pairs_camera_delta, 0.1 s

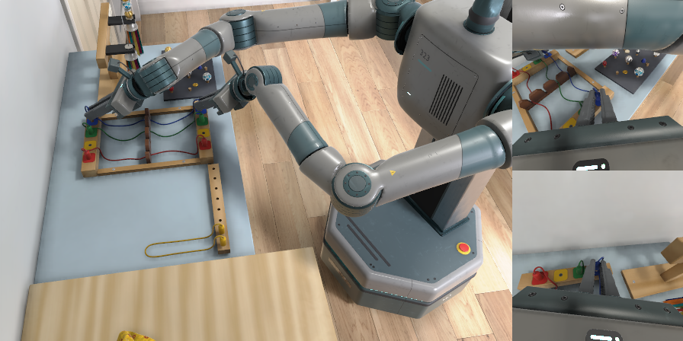R -443 -157 1288, -80 28 53, 15 -76 63, 12. L -152 -186 1324, -66 10 75, 52 -66 55, 13. Base. Camera 1723, 1 -63 -77

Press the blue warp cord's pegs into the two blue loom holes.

R: position x=+2 y=+19 z=+26 rotation rx=+0.2 ry=+0.9 rz=-0.8 grip=-12 | L: position x=+2 y=+18 z=+20 rotation rx=-0.1 ry=+0.6 rz=-0.4 grip=-13 | base forward=+0 left=+0 turn_left=+0.0
